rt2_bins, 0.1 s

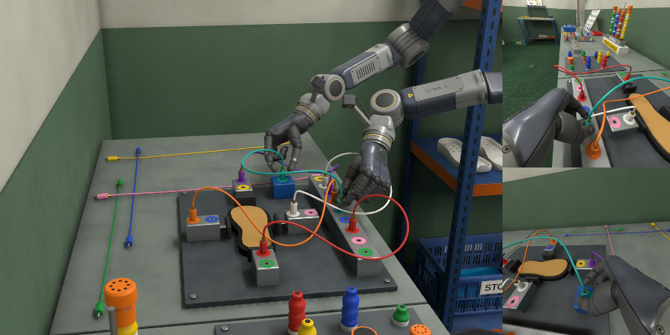R 584 -183 82, 21 64 -74, 93 -36 -4, 11, tips 15 29 124, 15 66 125, 7 44 74, -9 40 66, -21 39 59. L 529 7 72, 62 -5 -78, -10 -99 -2, 0, tips 15 -36 125, 16 -57 126, 6 -45 63, -10 -43 56, -22 -41 51. Base. Camera 1061 981 593, -30 -88 -38, -94 33 0

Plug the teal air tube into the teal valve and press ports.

0 128 128 128 128 128 128 227 128 128 128 128 128 128 128 128 128 128 128 128 128 128 128 128 128 128 128 128 128 255 128 128 128 128 128 128 128 128 128 128 128 128 128 128 128 128 128 128
